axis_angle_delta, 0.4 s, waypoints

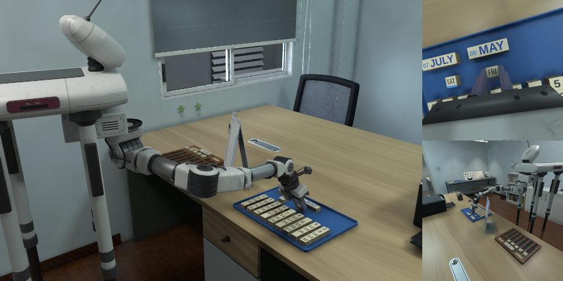R 870 -186 783, 46 10 -88, 23 -97 1, 25. Base. Camera 64 -1351 1558, 33 88 -34, 93 -36 -3

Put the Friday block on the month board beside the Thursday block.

position: -4.3 3.8 3.9; rotation: -0.11 0.99 0.02 1.4; gripper: 1.9
base: 0.0 0.0 0.0
